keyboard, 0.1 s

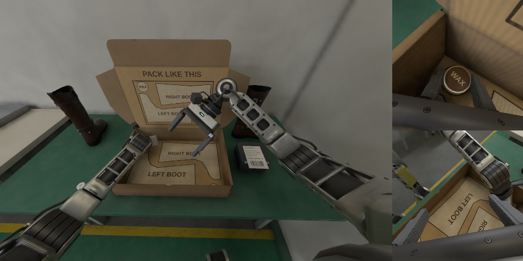R -44 316 303, -65 67 -36, -67 -29 68, 110. L -253 504 465, -23 71 67, 95 0 32, 47. Base. Head -12 42. Camera 526, 0 67 74, 100 0 0

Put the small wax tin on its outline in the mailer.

L> w1 z15
